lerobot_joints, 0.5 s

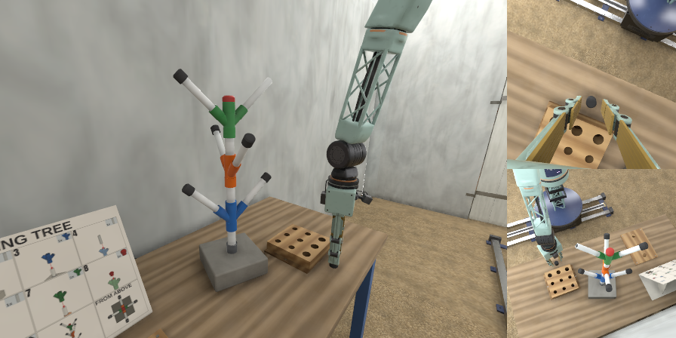R joints 16 63 104 -1 14 -30, 752 -204 56, 0 0 -100, -26 97 0, 52. Torso joints 157. Camera 511 494 534, 63 -73 -27, -75 -66 1
{"j1.pos": 15.7, "j2.pos": 62.8, "j3.pos": 103.8, "j4.pos": -0.5, "j5.pos": 13.5, "j6.pos": -30.4, "grip.pos": 30, "t1.pos": 156.9}

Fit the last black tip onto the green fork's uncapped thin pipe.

{"j1.pos": 15.7, "j2.pos": 65.1, "j3.pos": 102.8, "j4.pos": -0.6, "j5.pos": 12.1, "j6.pos": -30.3, "grip.pos": 30, "t1.pos": 156.8}
